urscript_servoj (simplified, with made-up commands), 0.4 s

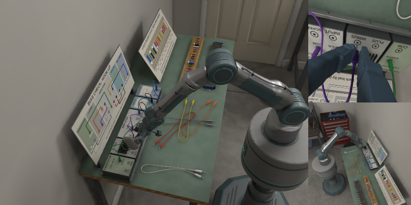R joints -20 47 95 -24 15 43, 689 219 94, 42 5 -90, 0 100 5, 10. Torso joints 267. Base. Camera 252 995 1328, 26 -63 -73, -94 -33 -5
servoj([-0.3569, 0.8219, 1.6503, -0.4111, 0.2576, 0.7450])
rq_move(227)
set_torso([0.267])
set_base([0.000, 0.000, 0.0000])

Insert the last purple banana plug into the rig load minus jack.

servoj([-0.3603, 0.8423, 1.6550, -0.5015, 0.2340, 0.8348])
rq_move(255)
